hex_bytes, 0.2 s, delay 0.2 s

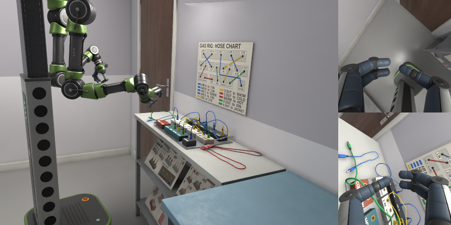R -55 294 1536, 52 22 83, 47 -88 -7, 16, tips 0 -17 130, 12 16 131, -12 16 131. L -503 276 1954, -9 94 33, 87 24 -43, 16, tips 0 17 130, 12 -16 131, -12 -16 130. Base. Camera 1334, 1 24 97, 100 -3 0

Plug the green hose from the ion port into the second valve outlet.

88A7CF8AF7FD9105BFDD7800800800800800800800800800800800800800800800DF3800800800800800800800800800800800800
